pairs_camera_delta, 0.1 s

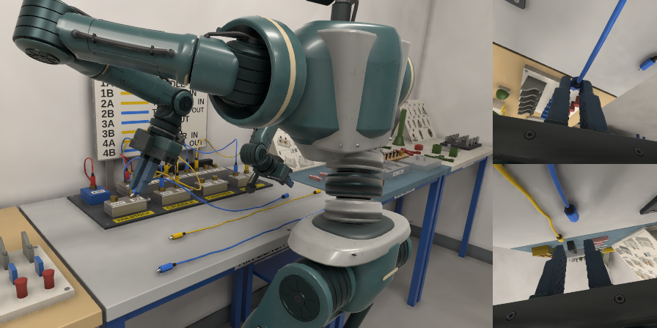R 130 60 1186, 53 42 74, -74 -19 64, 22. L -239 49 805, -39 92 -7, 80 30 -51, 12. Base. Camera 408, 6 -97 -25

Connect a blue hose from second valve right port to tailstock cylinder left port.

R: position x=+0 y=+3 z=+1 rotation rx=+0.0 ry=+0.0 rz=+0.2 | L: position x=+0 y=+0 z=+0 rotation rx=+0.1 ry=-0.1 rz=+0.2 grip=-12 | base forward=+0 left=+0 turn_left=+0.0
